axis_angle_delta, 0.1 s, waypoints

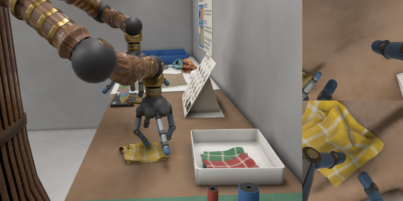R 529 -15 44, 0 0 -100, 96 29 0, 40, tips 0 -31 179, 145 0 158, 0 29 179, -146 0 158. L 440 276 174, 0 1 -100, -35 94 1, 99, tips 0 59 179, 143 0 161, 0 -60 179, -146 0 158. Base. Camera 589 -1220 522, -6 97 -26, 100 5 -4

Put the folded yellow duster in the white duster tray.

right position: -0.1 0.1 -0.7; rotation: 0.52 -0.14 -0.84 0.6; gripper: 4.2; thumb: 0.0 -0.1 0.0; index: 0.0 0.0 -0.1; middle: 0.0 0.2 0.1; ring: -0.1 0.0 -0.1
left position: 0.0 0.1 0.0; rotation: 0.99 0.16 -0.01 0.6; gripper: 9.9; thumb: 0.0 0.0 0.0; index: 0.4 0.0 -0.4; middle: 0.0 0.0 0.0; ring: 0.0 0.0 0.0
base: 0.0 0.0 0.0
